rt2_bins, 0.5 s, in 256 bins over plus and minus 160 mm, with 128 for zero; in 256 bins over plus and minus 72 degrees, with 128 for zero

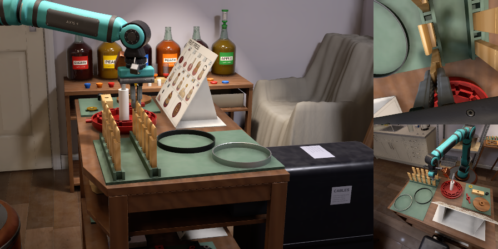R 663 -381 134, -1 0 -100, -99 12 1, 7. Camera 155 -1996 594, 37 88 -30, 92 -39 1

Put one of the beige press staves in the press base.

0 129 129 145 128 128 127 255
